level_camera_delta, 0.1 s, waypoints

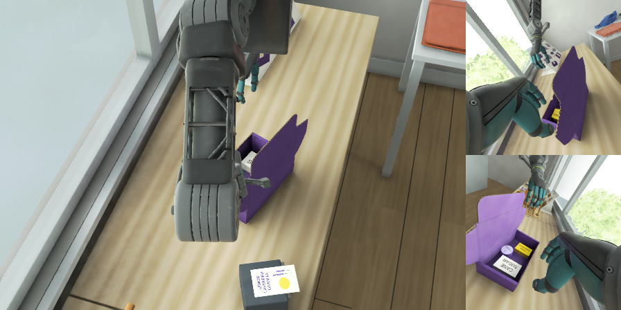R 12 1228 1200, 7 99 -14, -59 -7 -80, 46, tips 15 16 124, 21 77 125, 4 77 125, -13 78 122. L -22 1209 880, 7 98 17, 14 16 -98, 45, tips 15 -17 125, 21 -77 126, 4 -77 125, -12 -78 122. Base. Camera 1455, -2 78 62, 100 2 0

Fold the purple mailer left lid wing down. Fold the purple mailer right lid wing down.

R512499492501505498501t500500500i500500500m500499500r501500500 L502505504493503498501t500500500i500501500m500500500r500500500
